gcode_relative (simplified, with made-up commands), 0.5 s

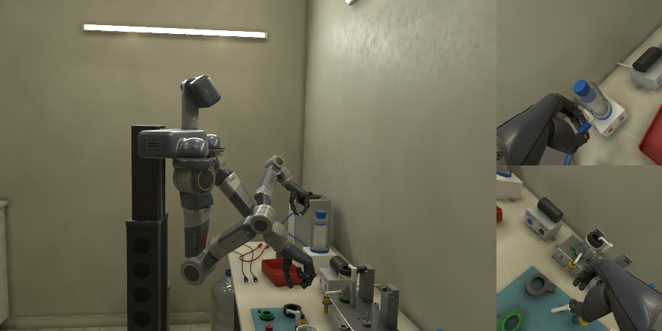R 403 -241 141, 1 0 -100, 97 23 0, 23, tips 15 28 124, 24 66 126, 7 66 125, -10 40 66, -21 40 59. L 463 328 238, 0 -5 -100, -100 8 -1, 10, tips 17 -32 124, 23 -59 125, 8 -54 124, -10 -43 56, -22 -41 51. Base. Camera 274 -1431 622, -2 99 -10, 100 3 2

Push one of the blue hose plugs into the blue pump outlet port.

T1 G91 G1 X0.1 Y-0.3 Z-0.1 A0.0 B0.0 C0.0 S22.8
T2 G91 G1 X-6.2 Y-18.5 Z73.7 A-0.4 B0.0 C-3.4 S0.0
T2 M100 (thumb) -1.4 -0.6 0.2
T2 M100 (index) 0.1 -0.9 1.0
